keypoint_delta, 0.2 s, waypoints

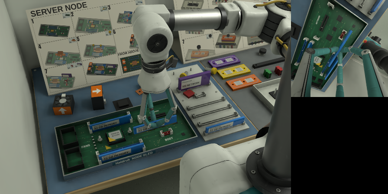R 14 654 622, 2 100 1, 34 0 -94, 1, tips 0 -9 198, 3 5 197, -5 5 197. Camera 1575, -1 66 75, 100 2 0

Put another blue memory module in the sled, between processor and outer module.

R434505473496500519508500485t500519492i480486489m520486489
